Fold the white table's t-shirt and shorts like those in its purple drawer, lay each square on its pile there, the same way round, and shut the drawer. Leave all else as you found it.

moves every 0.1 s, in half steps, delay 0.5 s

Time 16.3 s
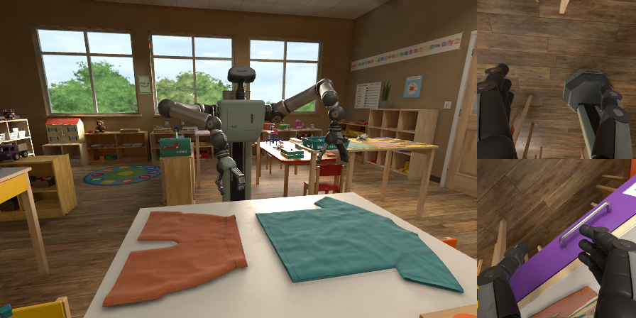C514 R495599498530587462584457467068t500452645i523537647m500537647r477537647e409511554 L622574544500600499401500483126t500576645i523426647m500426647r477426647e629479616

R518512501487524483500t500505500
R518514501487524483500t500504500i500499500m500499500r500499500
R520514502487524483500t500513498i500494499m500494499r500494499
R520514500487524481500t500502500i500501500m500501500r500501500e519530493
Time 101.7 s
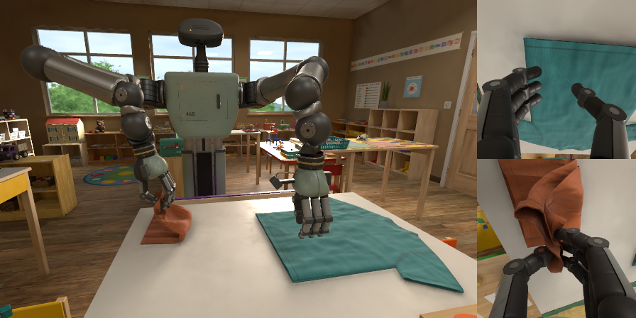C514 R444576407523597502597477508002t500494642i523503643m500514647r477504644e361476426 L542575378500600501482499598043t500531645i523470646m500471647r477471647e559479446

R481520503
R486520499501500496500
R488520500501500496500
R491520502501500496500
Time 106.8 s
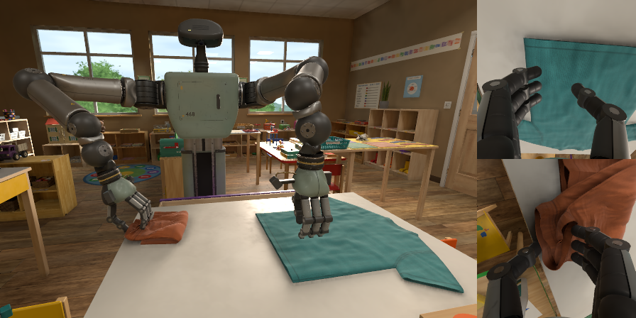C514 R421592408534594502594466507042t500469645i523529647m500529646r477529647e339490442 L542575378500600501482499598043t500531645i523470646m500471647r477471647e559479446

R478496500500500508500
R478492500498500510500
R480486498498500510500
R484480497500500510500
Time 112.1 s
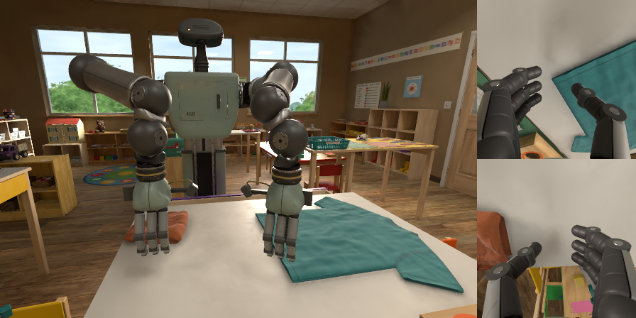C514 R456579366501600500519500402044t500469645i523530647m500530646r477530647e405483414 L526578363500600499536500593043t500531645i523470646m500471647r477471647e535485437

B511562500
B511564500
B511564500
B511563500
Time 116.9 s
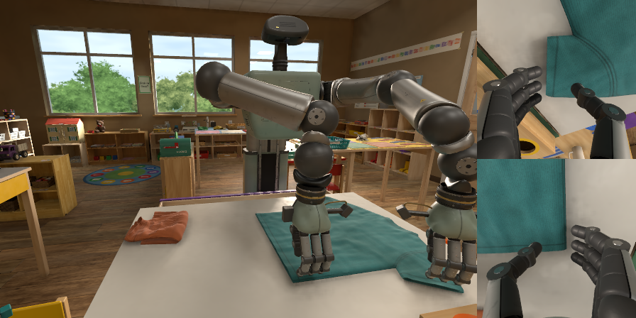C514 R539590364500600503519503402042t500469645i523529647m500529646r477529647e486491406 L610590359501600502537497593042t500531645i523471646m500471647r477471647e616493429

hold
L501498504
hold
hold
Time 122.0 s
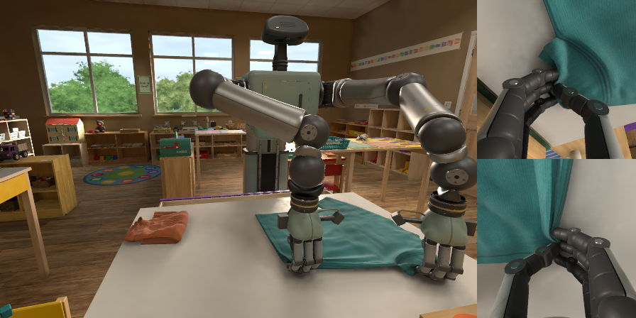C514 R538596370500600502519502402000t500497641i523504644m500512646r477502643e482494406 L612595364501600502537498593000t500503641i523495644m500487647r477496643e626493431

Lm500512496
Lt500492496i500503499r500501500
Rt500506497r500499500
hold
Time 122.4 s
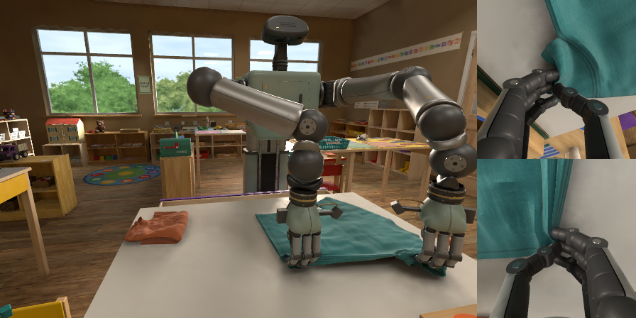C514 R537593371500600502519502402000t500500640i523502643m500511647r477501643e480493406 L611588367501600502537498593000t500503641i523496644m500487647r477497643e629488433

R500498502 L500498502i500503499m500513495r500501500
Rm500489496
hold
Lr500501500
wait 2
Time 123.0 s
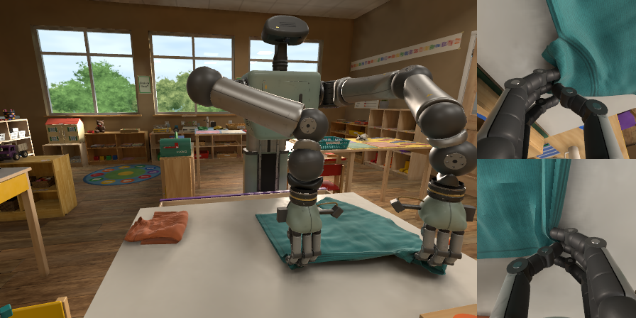C514 R537593371500600502519502402000t500500640i523501643m500511647r477500643e480492406 L611588366501600502537498593000t500502641i523497644m500486648r477498643e629488432

R500496498t500505498
R501494494498500502500t500498501i500505501m500495497r500506502 L500498502
R504492491t500487504i500513503m500503499r500514503
R504494491498502500500t500481504i500516503m500507499r500518503 L499498504
R502494490498502500500t500483504i500513502r500514502
R502496490496500499500t500494502i500502501m500500501r500502501
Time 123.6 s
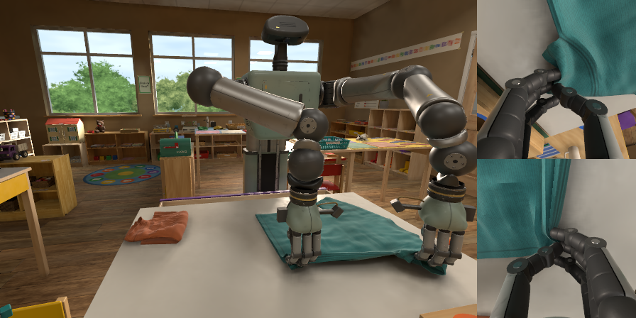C514 R537593371500600502519502402000t500500640i523501643m500511647r477499643e480492406 L611588366501600502537498593000t500502641i523497644m500486648r477499643e629488432

R502496490t500496501i500501500m500501500r500501500
R502496488496500499500t500495500i500504500m500503500r500503500
R504498489494500499500t500491500i500508500m500508500r500508500
R504500491494500499500t500489500i500511500m500511500r500511500
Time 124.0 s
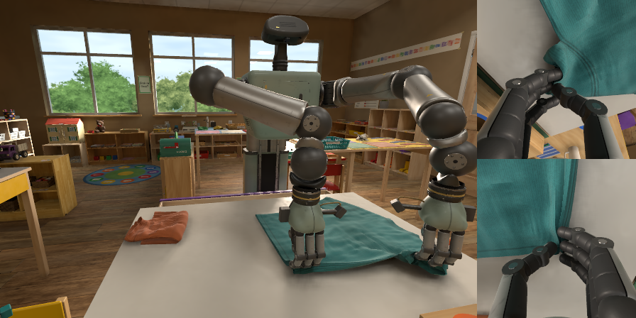C514 R538592368499600501518501402012t500486644i523515646m500515646r477515646e482492406 L611588366501600502537498593000t500502641i523498644m500486648r477499643e629488432

R501502492496500499500t500490500i500510500m500510500r500510500
R501502492496500499500t500499500i500501500m500501500r500501500
R501504494t500498500i500501500m500501500r500501500
R500504498498500500500t500496500i500503500m500503500r500503500
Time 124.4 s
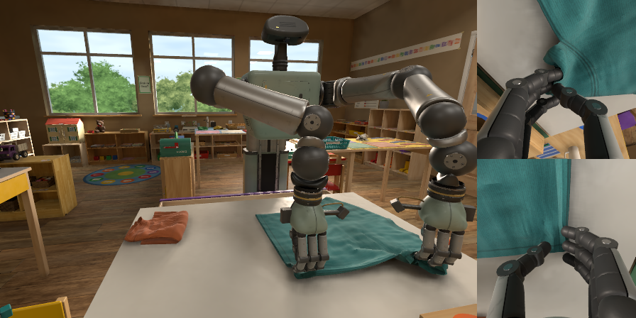C514 R539592365500600497518497402023t500479645i523520646m500520647r477520646e483492406 L611588366501600502537498593000t500502641i523498644m500486648r477499643e629488432

R500506500t500492500i500508500m500508500r500508500
R500508502t500492500r500508500
R499508504
R499508504t500497500
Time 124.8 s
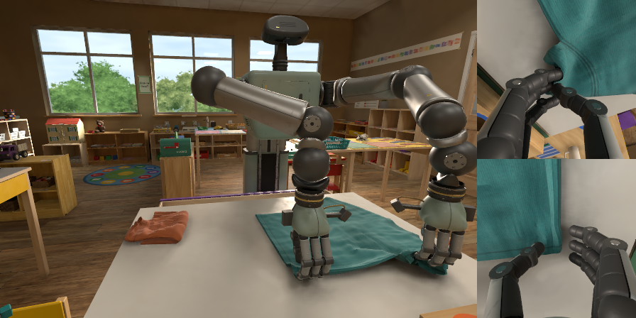C514 R539593363501600495518495402034t500474645i523525646m500525647r477525646e483493406 L611588366501600502537498593000t500502641i523498644m500486648r477499643e629488432

R499506504
hold
hold
hold
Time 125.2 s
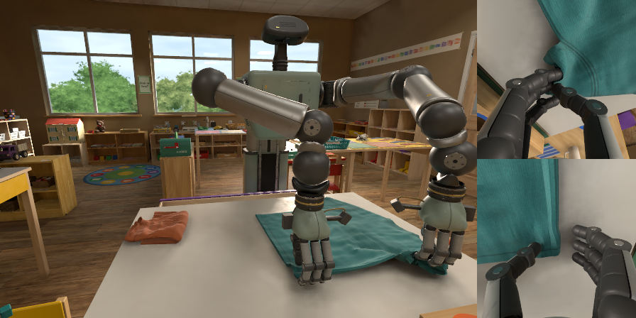C514 R539594363501600495518495402048t500467645i523532647m500532647r477532646e483494406 L611588366501600502537498593000t500502641i523498644m500486648r477499643e629488432

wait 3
R497496504
hold
R500498502
hold
hold
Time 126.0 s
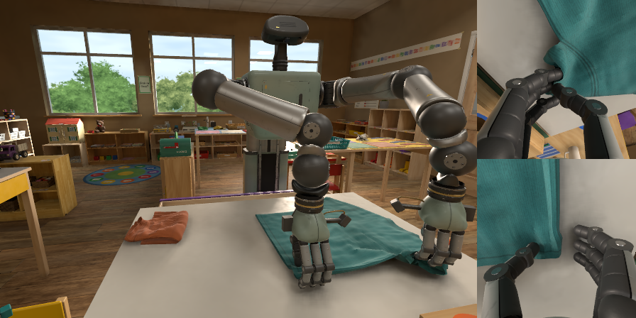C514 R539595363501600495518495402049t500466645i523533646m500533647r477533646e483494406 L611588366501600502537498593000t500502641i523498644m500486648r477499643e629488432

hold
R500500502
R500502502
hold
R500502502
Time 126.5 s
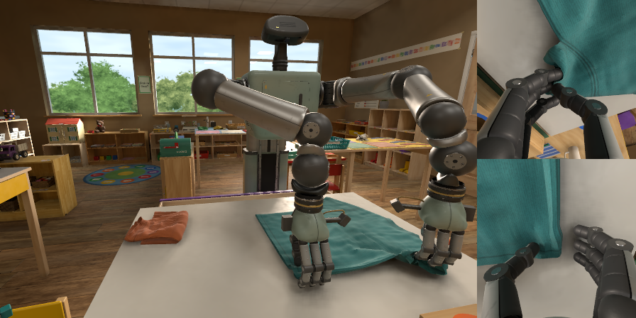C514 R539595363501600495518495402049t500466645i523533646m500533647r477533646e483494406 L611588366501600502537498593000t500502641i523498644m500486648r477499643e629488432

hold
R500500500
R501500494
R502500490
R502500488
R503500486
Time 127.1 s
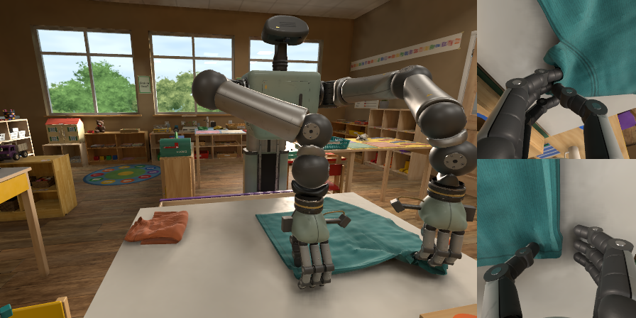C514 R539596363501600495518495402050t500465645i523533646m500533647r477533646e483495406 L611588366501600502537498593000t500502641i523498644m500486648r477499643e629488432

R501500484
R503500484t500501501 Lt500492497
R503500484
R503498484 Lm500514495
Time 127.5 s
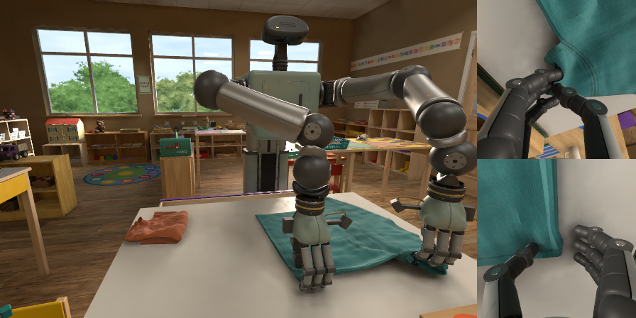C514 R540596361501600495518495402050t500465645i523533646m500533647r477533646e485495406 L611588366501600502537498593000t500502641i523498643m500486648r477499643e629488432

R501500484 Lt500492496i500502500r500501500
R501500484
R503500486t500502500 Lm500515494
R502500488 Lt500492496m500516494r500501500
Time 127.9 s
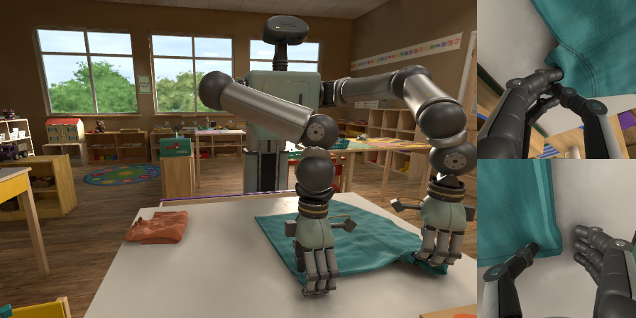C514 R540596357501600495518495402051t500464645i523533646m500533647r477533646e489495406 L611588366501600502537498593000t500501641i523499643m500486648r477499643e629488432

R502500490t500502499
hold
Li500501499r500501500
hold
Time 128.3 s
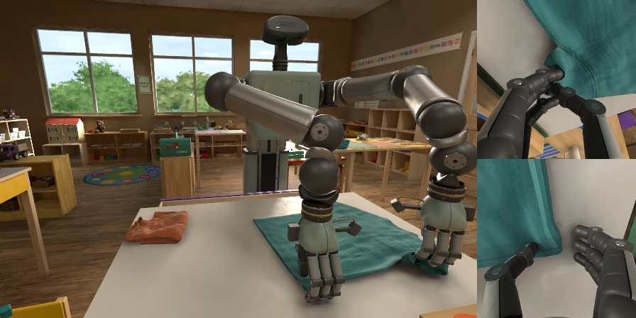C514 R541596354500600495518495402051t500465646i523533646m500533647r477533646e493496406 L611588366501600502537498593000t500501641i523500644m500486648r477500643e629488432

hold
Li500501500m500516494
R500496502t500499500i500501500m500501500r500501500 L500502502500498500500t500493496
R500494502500498500500 L500508498
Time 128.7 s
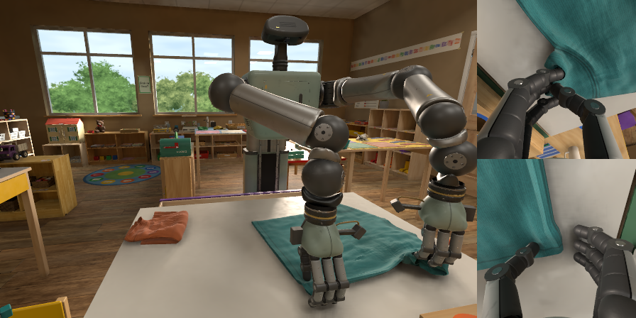C514 R541596352500600495518495402049t500466645i523533646m500533647r477533646e494496406 L611588366501600502537498593000t500500641i523500643m500486648r477501643e629488432

R500492502502498500500 L500512498498498502500
R500492502502498500500t500499500i500501500 L500512498498498502500r500501500
R500490502502496500500 L502510498
R499492504 L501510496498498500500
R499492504502498500500 L499508496498496502500
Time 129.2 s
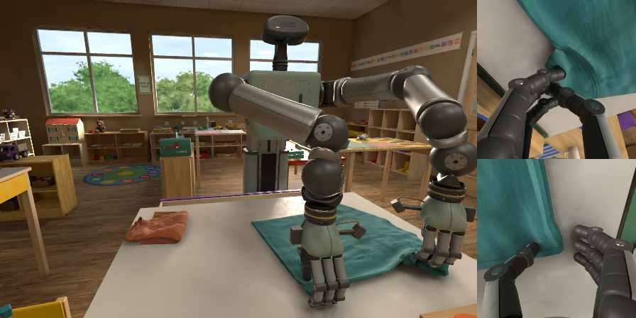C514 R542595352501600495519495402050t500466645i523533646m500533647r477534646e494496406 L611589366501600502536498593000t500499640i523501643m500487649r477501643e628489432

R499492504502498500500 L500506498
R502492502502498500500 L500504498500496500500t500496498i500498500m500514494r500498500
R501494504502496500500 L500504500t500508502i500489502m500505496r500489502
R501494506 L500500500498496500500t500521505i500479504m500494498r500479504
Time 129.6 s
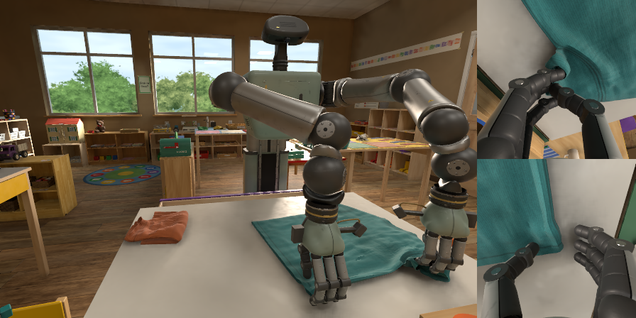C514 R542594352500600497521497402051t500465645i523534646m500533647r477534646e495496406 L612592364500600501534499594000t500498640i523502643m500486649r477502643e628491432

R501494506500498500500 L500498500t500525505i500478504m500490499r500478504
R501496506500496500500 L500496498500498500500t500521504i500484502m500489500r500484502
R501496506 L500496498500496500500
R501498504502496500500 L500496500500496500500
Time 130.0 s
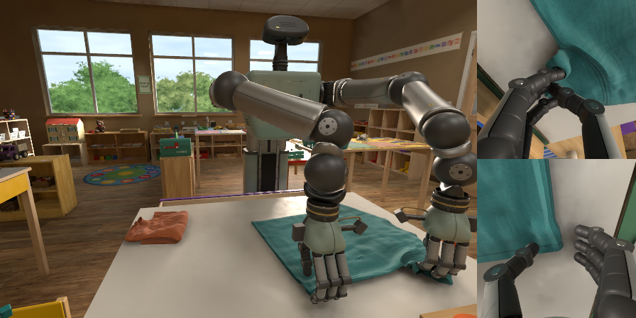C514 R542593352500600499523499403051t500465645i523534646m500533647r477534646e497495407 L612593363500600501532499595000t500501640i523497644m500489647r477497644e626493431

R501498504502496500500 L500494500500496500500t500503500
R503498507 L500494498t500503500i500498500m500499500r500498500
R501496506500498500500 L500494498500498500500t500505500i500495500m500495500r500495500
R499498504 L502494498500498500500t500508500i500492500m500492500r500492500
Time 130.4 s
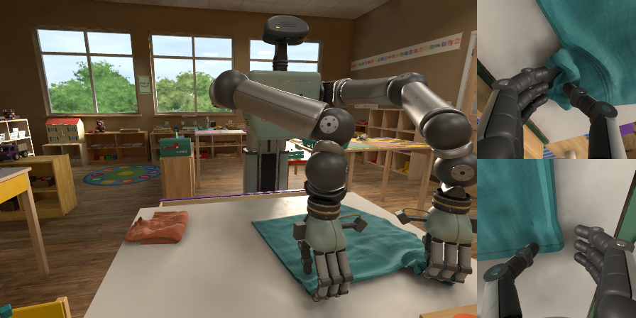C514 R542592352500600499525499403051t500465645i523534646m500533647r477534646e497494407 L612593362500600500530500595026t500522645i523478647m500478647r477479647e626493431

R499500504500498500500 L502494498500498500500t500510500i500490500m500490500r500490500
R501500506500496500500 L502492498500498500500
L500492498500498500500
R499498504500498500500 L501492496498496500500
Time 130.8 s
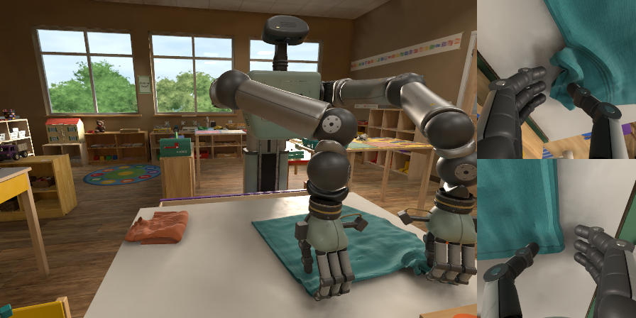C514 R543592353500600500528500404051t500465645i523534646m500533647r477534646e498494407 L612592361500600500528500596034t500526645i523475647m500475647r477475647e624494431

R499500504 L500494498
R501500504500498500500 L502496500500498500500
hold
L499498504
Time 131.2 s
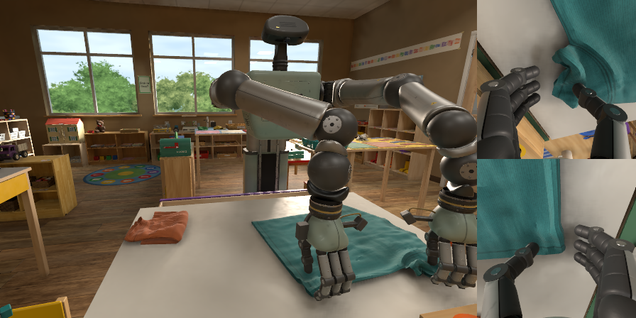C514 R543592353500600500529500404051t500465645i523534646m500533647r477534646e498494407 L613591360499600500526500596050t500534645i523467647m500467647r477467647e622494430

hold
hold
hold
hold
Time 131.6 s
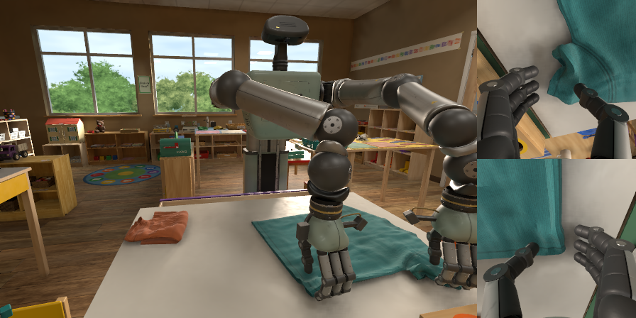C514 R544593353500600500531500405051t500465645i523534646m500533647r477534646e498495407 L613591358499600500525500597051t500535645i523466647m500466647r477466647e621494430

L501498506
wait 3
R499502506t500502500i500497500m500498500r500497500 L499502508
R499504508t500504500i500498500r500498500 L500508510
R499506508t500501500i500499500r500499500 L502510513
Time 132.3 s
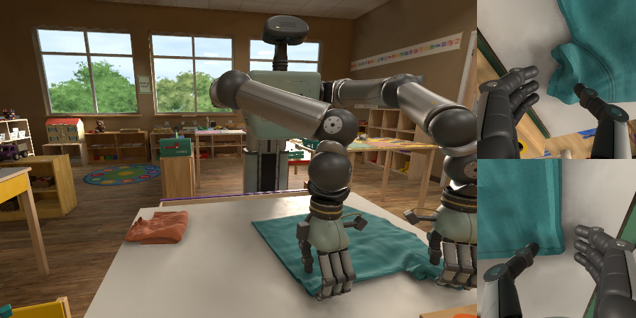C514 R544593353500600500530500405051t500465645i523534646m500533647r477534646e498495407 L613591359500600500525500597051t500535645i523466647m500466647r477466647e621494430

R499506506t500502500i500499500m500498500r500499500 L502508513500500498500
R501506506t500508498i500495499m500495499r500495499 L500508512
R499504506t500501500i500499500m500499500r500499500 L500508510
R499502506t500499500 L500506508
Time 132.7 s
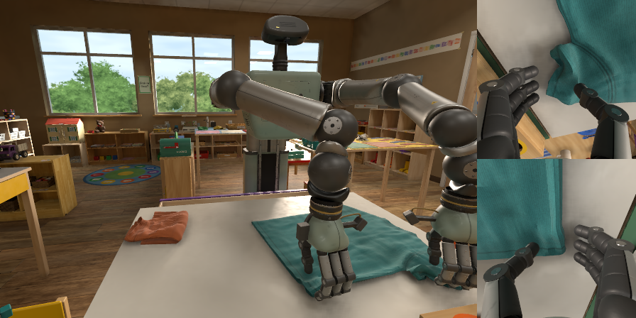C514 R544593354500600500530500405048t500467645i523532647m500532647r477532646e498495407 L613592359499600500525500597051t500535645i523466647m500466647r477466647e622494430

Rt500497501
L499498504
hold
hold
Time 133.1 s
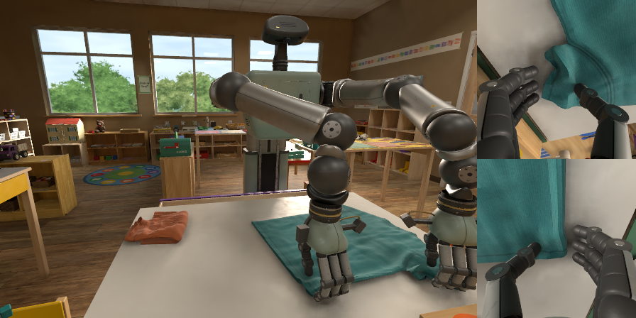C514 R544595354500600500530500405041t500471644i523530646m500529646r477530646e498496407 L613594361500600500525500597051t500535645i523466647m500466647r477466647e623495431

R499500504 L499500504
R499502504 L499502504
R499504504 L499504504
R499504504 L499504504
R499504504
R498504502 L499502504
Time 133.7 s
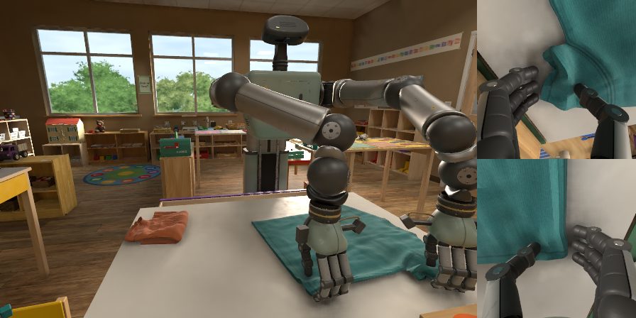C514 R544595354500600500530500405045t500468645i523531646m500530647r477531646e498496407 L613594361500600500525500597051t500535645i523466647m500466647r477466647e624495431

R500504502 L499504504
R499506504
hold
R500504502t500499500
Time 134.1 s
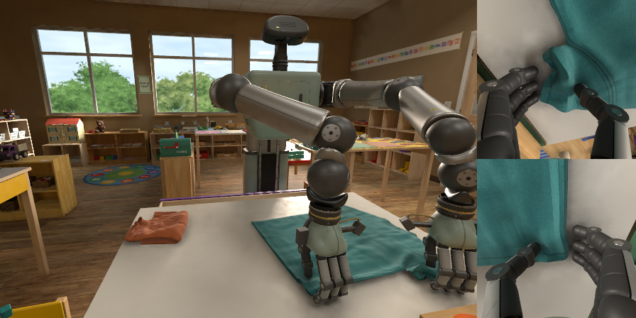C514 R544596355500600500530500405045t500468645i523531646m500530647r477531646e498497407 L613595361500600500525499597051t500535645i523466647m500466647r477466647e623496431

hold
Lt500501500
Rt500499501m500501500
hold
Rt500500501i500499500m500499500r500499500 Lt500498500i500502500m500502500r500502500
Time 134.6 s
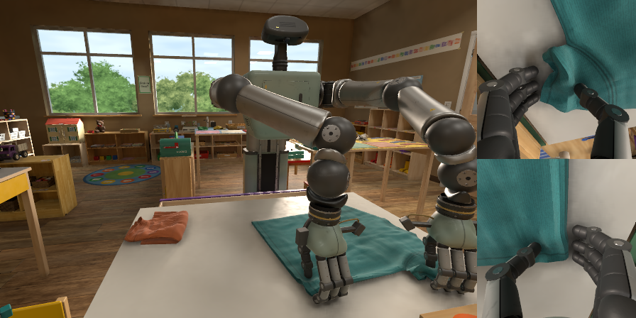C514 R544596355500600500531500405045t500468645i523531646m500530647r477531646e499497407 L613595361500600500525500597051t500535645i523466647m500466647r477466647e623496430

R497504506t500501500 L500504508t500496500
R497504507t500505499i500497500m500496500r500498500 L502504511t500491498i500504499m500505499r500505499
R497504507t500502500m500497500r500498500 L502504513t500486497i500507499m500507499r500507499
R496504509t500504500i500495500m500496500r500496500 L502502511t500487497i500508499m500508499r500507499
R496504509m500496500r500496500 L502502511t500489498i500507499m500507499r500507499
R496504509t500503501i500495500m500495500r500496500 L502502511t500492498i500507499m500507499r500507499
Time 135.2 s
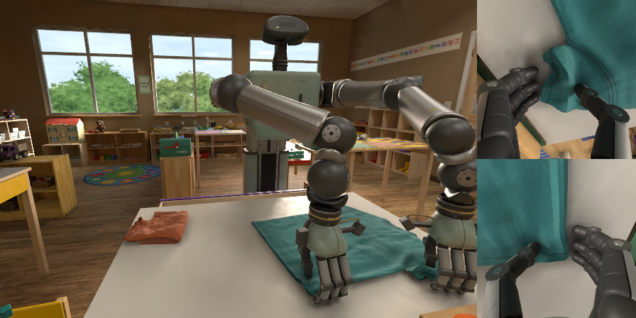C514 R544596355500600500531500405044t500468645i523530646m500530647r477530646e498497407 L613595361500600500525500597050t500535645i523467647m500467647r477467647e623496431

R496502509t500503501i500496500r500496500 L502502511t500493499i500506499m500506499r500506499
R496504509t500503501i500495500m500496500r500496500 L502502511t500494499i500506500m500506500r500506500
R497504507t500503501m500497500r500496500 L502502513t500495500i500505500m500505500
R496504509t500503500i500496500m500496500r500496500 L502502513t500495500i500505500m500505500r500505500
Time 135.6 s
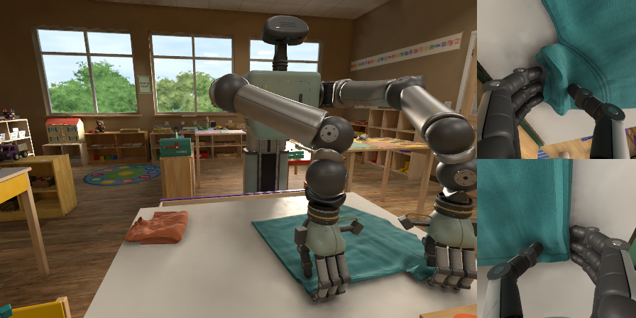C514 R543596356500600500530500405036t500473644i523527646m500526647r477527646e496497407 L614596363500600500525500597030t500522642i523474646m500474646r477474646e626496431

R496504509t500503500i500496500m500496500r500496500 L502502511t500496500i500504500m500504500r500504500
R497504507t500503501i500496500m500495500r500496500 L502504511t500496500i500504500m500504500r500505500
R497504507t500503501i500496500r500496500 L502504511t500496500i500504500m500504500r500504500
R496504509i500496500m500496500r500496500 L502504513t500496499i500504499m500504499r500504499
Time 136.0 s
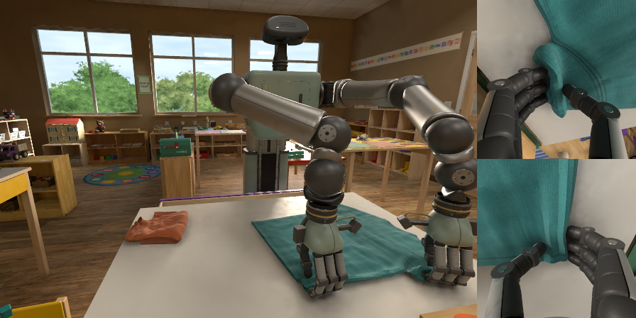C514 R543596357500600500530500405027t500477644i523522646m500522647r477523646e495496406 L614596364500600500525500597017t500516641i523480645m500481645r477481645e628495432

R496504509t500503501i500496500m500497500r500496500 L502504513t500496499i500504499m500504499r500504499
R497504507t500503501i500495500m500496500r500496500 L502504513i500504500m500504500r500504500
R496504511i500495500m500495500r500496500 L504504513t500497500r500503500
R495504513t500503501i500495500m500495500r500496500 L503504515m500504500
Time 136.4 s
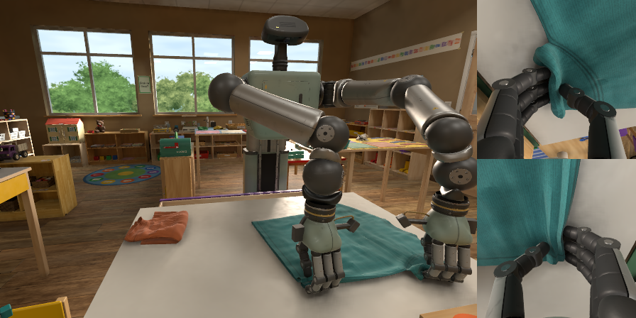C514 R542596359500600500530500405016t500483644i523517646m500517647r477518646e493496406 L614596366500600500525500597007t500511641i523485645m500485645r477486645e630495433

Rt500503501i500495500m500495500r500496500 Lt500497500i500503500m500505500r500502500
Rt500502501i500495500m500495500r500496500 Lt500496499r500503499
R497504506t500503501i500495500m500494499r500496500 Li500503500m500506499r500503500
Rt500503501i500495500m500493499r500496500 Lt500496499
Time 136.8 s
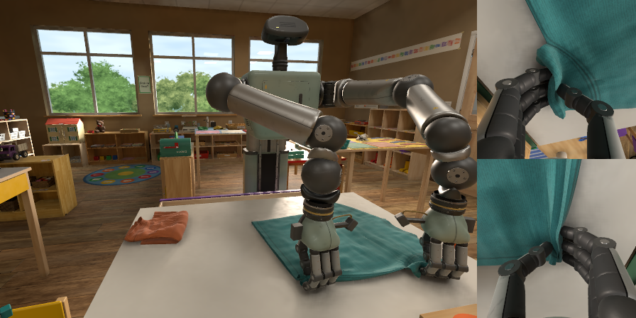C514 R542596360500600500530500405007t500488644i523512647m500512647r477513646e492496406 L615596367500600500525500597004t500508641i523488645m500487645r477489645e633494433

Rt500504501i500494500m500492499r500495500 Li500503500m500507499r500502500
Rt500499500i500494500m500497499r500495500 Lt500495498i500503499
Ri500494499r500495500 Lr500502499
Rr500495500 Lm500508498
